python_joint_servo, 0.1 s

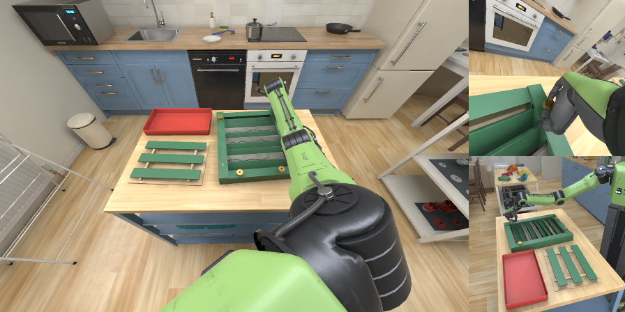R joints 43 42 53 -81 53, 552 -624 59, 0 0 -100, 20 -98 0, 9, tips 17 30 106, 18 64 108, 6 44 67, -10 41 59. Torso joints 686. Base. Head -35 52. Camera 112 -44 585, 51 -35 -79, -57 -82 0
arm.servo_j([0.759, 0.728, 0.925, -1.407, 0.926])
arm.gripper.move(0.009)
arm.move_thumb(0.017, 0.030, 0.106)
arm.move_index(0.018, 0.064, 0.108)
arm.move_middle(0.006, 0.044, 0.067)
arm.move_ring(-0.010, 0.041, 0.059)
torso.move(0.686)
base.move(0.000, 0.000, 0.000)
head.move(-0.609, 0.906)

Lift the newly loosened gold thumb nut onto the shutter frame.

arm.servo_j([0.766, 0.732, 0.930, -1.417, 0.920])
arm.gripper.move(0.000)
arm.move_thumb(0.017, 0.034, 0.104)
arm.move_index(0.019, 0.057, 0.105)
arm.move_middle(0.006, 0.044, 0.065)
arm.move_ring(-0.010, 0.042, 0.057)
head.move(-0.608, 0.906)
